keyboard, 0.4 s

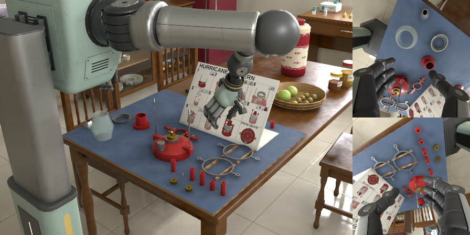R 137 595 1192, -18 93 33, -88 0 -47, 49, tips 0 -34 145, 23 32 147, 0 33 146, -23 33 147. L -295 601 1558, 5 100 -2, 27 0 96, 70, tips 0 46 145, 23 -41 147, 0 -42 147, -23 -40 147. Base. Camera 863, -1 44 90, 100 3 0

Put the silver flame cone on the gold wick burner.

L> a92 f4 w55 i1 e7 j2 x7 index 0 1 0 middle 0 1 0 ring 0 0 -1
